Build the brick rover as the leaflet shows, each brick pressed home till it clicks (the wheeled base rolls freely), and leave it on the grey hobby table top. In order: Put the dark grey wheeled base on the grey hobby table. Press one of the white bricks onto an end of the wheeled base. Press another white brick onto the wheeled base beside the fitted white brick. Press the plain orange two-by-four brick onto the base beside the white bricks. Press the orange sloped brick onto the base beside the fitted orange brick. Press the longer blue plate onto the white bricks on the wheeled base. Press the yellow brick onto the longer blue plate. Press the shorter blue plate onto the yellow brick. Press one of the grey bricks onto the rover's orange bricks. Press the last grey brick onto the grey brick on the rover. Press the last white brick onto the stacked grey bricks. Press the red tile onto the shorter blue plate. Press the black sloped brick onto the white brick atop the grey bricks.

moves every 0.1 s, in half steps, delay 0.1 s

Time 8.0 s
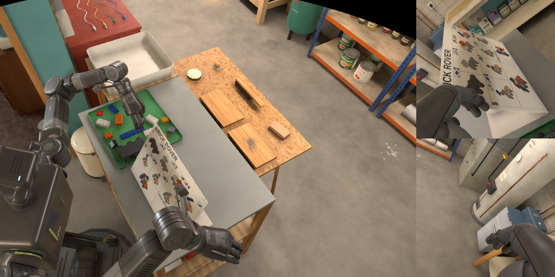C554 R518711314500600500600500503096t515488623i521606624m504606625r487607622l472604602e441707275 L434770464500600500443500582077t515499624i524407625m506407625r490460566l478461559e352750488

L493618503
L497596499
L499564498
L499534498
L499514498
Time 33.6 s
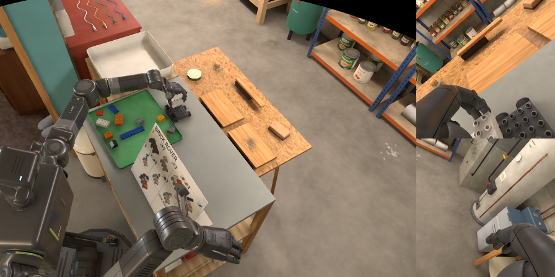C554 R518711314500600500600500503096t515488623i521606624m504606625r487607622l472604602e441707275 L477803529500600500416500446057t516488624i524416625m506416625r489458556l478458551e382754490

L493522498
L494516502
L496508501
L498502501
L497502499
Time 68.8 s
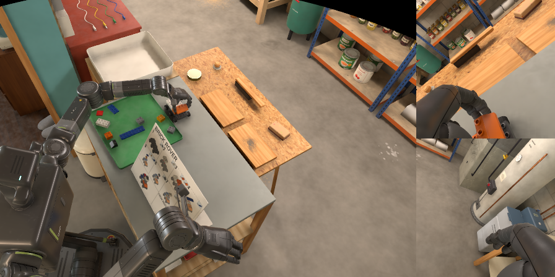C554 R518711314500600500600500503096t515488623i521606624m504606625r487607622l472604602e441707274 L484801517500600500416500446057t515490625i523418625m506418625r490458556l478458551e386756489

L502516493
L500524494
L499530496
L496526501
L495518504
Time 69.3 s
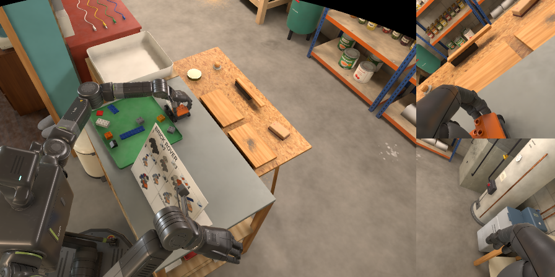C554 R518711314500600500600500503096t515488623i521606624m504606625r487607622l472604602e441707274 L485807516500600500416500446057t515490625i523418625m506418625r490458556l478458551e386757489

L494508502
L496504500
L497502499
L499502498
hold
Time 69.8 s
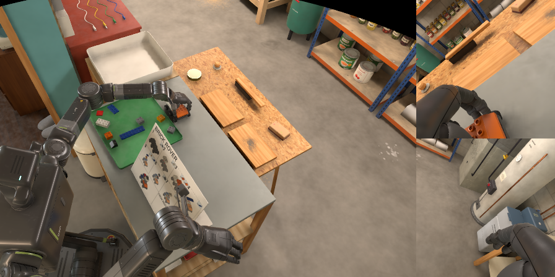C554 R518711314500600500600500503096t515488623i521606624m504606625r487607622l472604602e441707274 L484809517500600500416500446057t515490625i523418625m506418625r490458556l478458551e386757489

hold
hold
L497506499
L497512499
L497520499
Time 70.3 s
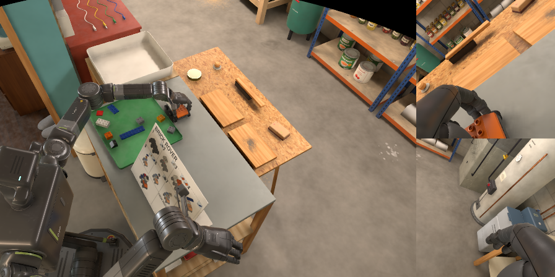C554 R518711314500600500600500503096t515488623i521606624m504606625r487607622l472604602e441707275 L484809517500600500416500446057t515490624i523418625m506418625r490458556l478458551e386757489

L497530499
L499536498499500503500
L497540499
L497536499
hold
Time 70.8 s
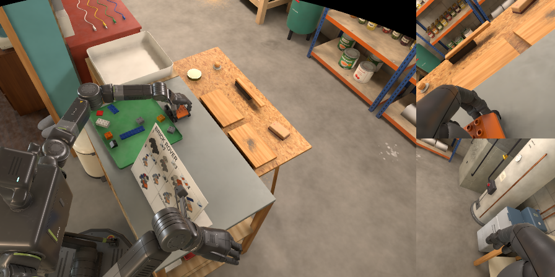C554 R517711314500600501600500503096t515488623i521606624m504606625r487607622l472604602e441707275 L485810517502600500416501446057t515490624i523419625m506418625r490458556l478458551e387758489

L496524500
L496514500
L496506501
L496500500
hold
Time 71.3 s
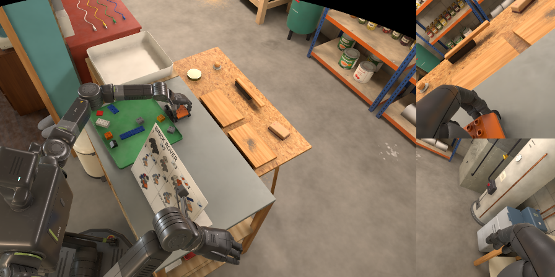C554 R518711314500600500600500503096t515488623i521606624m504606625r487607622l472604602e441707275 L484810517501600499416500446057t515490624i523419625m506418625r490458556l478458551e387757489

L497500497
hold
hold
Lt502474497i499513499m500512498
L497498499t500501500i500501500m500501500
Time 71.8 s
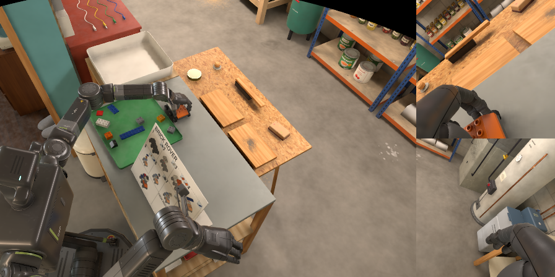C554 R518711314500600500600500503096t515488623i521606624m504606625r487607622l472604602e441707275 L484810517500600500416500446057t515490624i523419625m506418625r490458556l478458551e386757489

Li500499500m500499500
L497496497t500501500i500498500m500499500
L497494497t500501500i500498500m500498500
L497488497t500502500i500498500m500498500
L497476499t500507499i500492500m500491500r500500503l501502502
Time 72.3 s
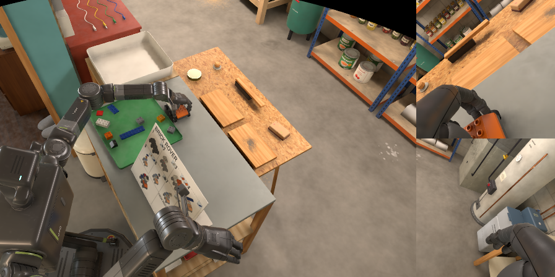C554 R518711314500600500600500503096t515488623i521606624m504606625r487607622l472604602e441707274 L484810517500600499416499446063t515494624i523416625m506416625r490458556l478458551e386757489

L499464498t500508500i500489500m500488500r500501504l500501502
L499456498t500505500i500493500m500492500r500503505l500501504
L499458496t500501500i500499500m500498500r500501506l500501503
L499470496t500498500m500502500l501503504
Lr500499503l501502503
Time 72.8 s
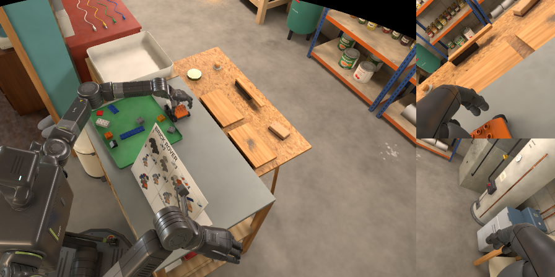C554 R518711314500600500600500503096t515488623i521606624m504606625r487607622l472604602e441707274 L484802517500600499416500446079t515500624i523407625m506406625r490460563l478460555e386756489

Lr500500502l501501504
L497498499
Lr500500501
hold
hold
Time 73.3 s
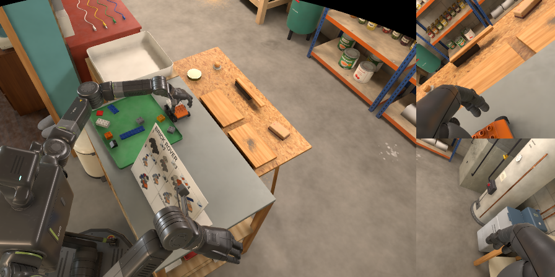C554 R518711314500600500600500503096t515488623i521606624m504606625r487607622l472604602e441707274 L484802517500600499416499446077t515499624i523408625m506407625r490460566l479461560e386756489

Lt500501500i499498500m500506499
Lt500505500i497493500m499526491
Lt500510500i494489499m499541474
Lt500511499i493489498m500540460
Lm501524460
hold
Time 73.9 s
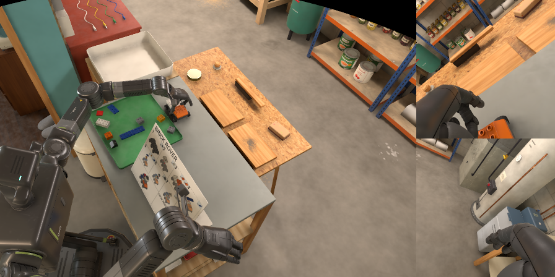C554 R518711314500600500600500503096t515488623i521606624m504606625r487607622l472604602e441707274 L484802517500600499416499446071t515510624i517395624m505452592r490460566l479461560e386756489

hold
Lm500500496
L495496498500498500500t500494501i500503501
L476494488500484500500t501488501i500508502
L453490477500468500500t501486500i500511502
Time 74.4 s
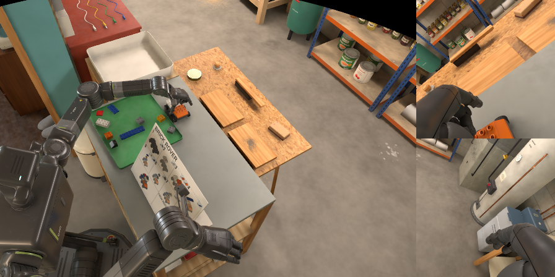C554 R518711314500600500600500503096t515488623i521606624m504606625r487607622l472604602e441707274 L483802516500600499418499443064t515506624i515397625m506456574r490460566l479461560e385756489

L427486463500450500500t500488496i500512501
L409482455500438500500t500489489i500512494
L401482452500430500500t501488483i500510490
L398484450500428500500t500490486i500511484
L400492450501428502500t500495492i501510487
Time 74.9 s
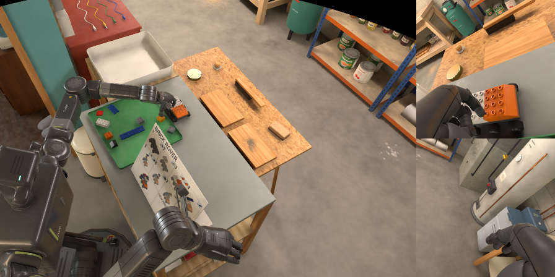C554 R518711314500600500600500503096t515488623i521606624m504606625r487607622l472604602e441707274 L463798507501600500454500411034t516485609i515418616m506456574r490460566l479461560e372750490

L398502450499428503500t500496497i501504492e473492502
L398514450499428503500i500503497e478500499
L401524452499426503500t500494499i500503498l500500499
L403532451499426503500t500499500i500502500l500499500
L403538453499428503500t500501500
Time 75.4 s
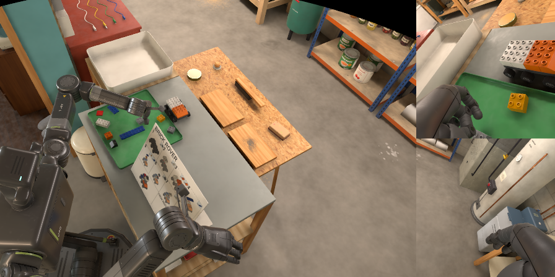C554 R518711314500600500600500503096t515488623i521606624m504606625r487607622l472604602e441707275 L440802496501600500511500401024t516480606i516425607m506456574r490460566l479461559e366748490

L406542454499428503500l500500501
L411546456499432503500
L437552468499452503500
L463554482499474503500
L486540492
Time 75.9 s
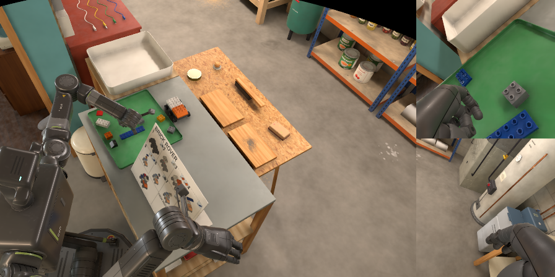C554 R518711314500600500600500503096t515488623i521606624m504606625r487607622l472604602e441707275 L423814488500600500553500415027t516482606i516425608m506456574r490460566l479461560e365747490

L497520497
hold
L499500498500500500500
hold
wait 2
L499510498
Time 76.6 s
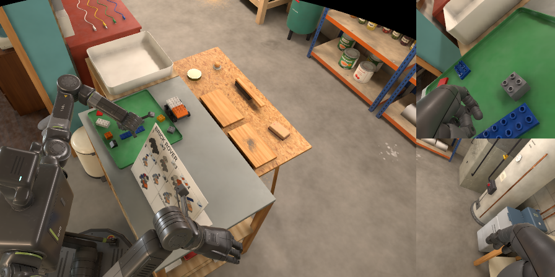C554 R518711314500600500600500503096t515488623i521606624m504606625r487607622l472604602e441707275 L422817488500600500554500416027t516482606i516425608m506456574r490460566l479461560e365748490

L499524498
L499528498
L499520498
L499512498
hold
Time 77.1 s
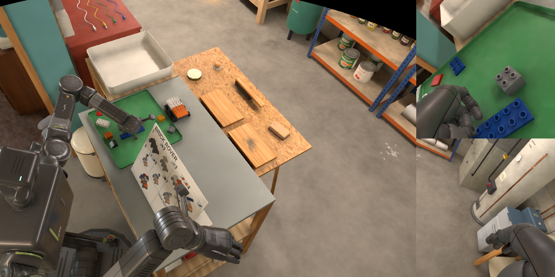C554 R518711314500600500600500503096t515488623i521606624m504606625r487607622l472604602e441707275 L423822488500600500554500416027t516482606i516425608m506456574r490460566l479461560e367749490

hold
L499500498
hold
hold
Lt500496500i500505500
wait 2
Lt501498500i501504500
